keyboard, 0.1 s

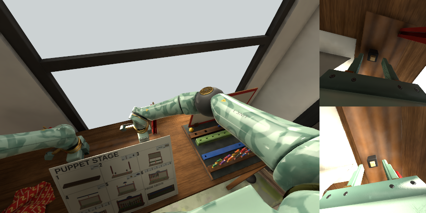R -87 605 355, 0 100 1, -32 -1 95, 54. L -365 610 262, 0 100 1, -32 -1 95, 54. Base. Camera 688, 0 69 72, 100 0 0

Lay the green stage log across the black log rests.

R> r25 L> r21
